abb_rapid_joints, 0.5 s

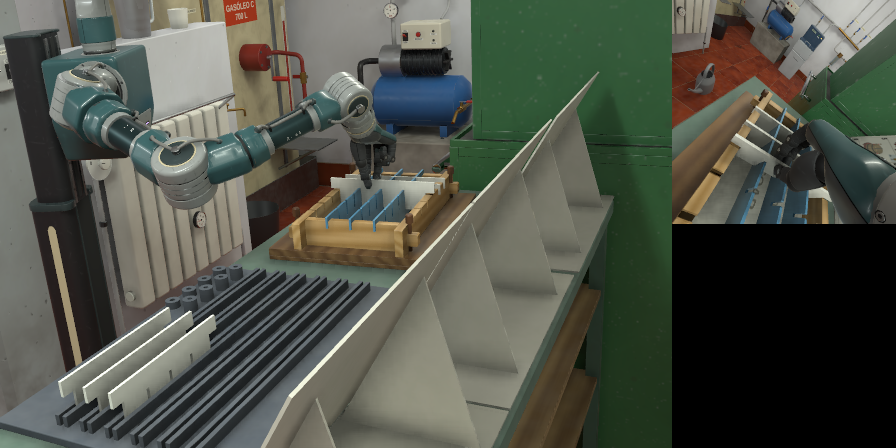R joints 67 40 -53 80 92 -77 -40, 613 -121 97, 2 3 -100, 32 95 4, 0, tips 15 39 124, 24 53 125, 6 54 125, -10 43 56, -22 42 51. Torso joints 659. Base. Camera 719 -1637 551, -11 94 -34, 99 9 -7
MoveAbsJ [66.6,39.9,-52.7,80.4,92.0,-76.5,-39.9], vmax, fine, tool0;
g_MoveTo 0.0;
Set_thumb [15.4,39.0,124.1];
Set_index [24.3,52.9,125.1];
Set_middle [6.5,53.7,124.8];
Set_ring [-10.1,43.3,55.7];
Set_little [-22.0,42.2,51.0];
Set_torso [658.5];
Set_base [0.0,0.0,0.0];

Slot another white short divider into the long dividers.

MoveAbsJ [65.3,39.9,-52.8,80.4,91.5,-75.4,-40.5], vmax, fine, tool0;
g_MoveTo 0.4;
Set_thumb [17.4,52.0,119.3];
Set_index [21.9,46.6,122.9];
Set_middle [5.4,47.2,121.8];
Set_ring [-10.3,43.6,55.5];
Set_little [-21.6,42.2,50.9];
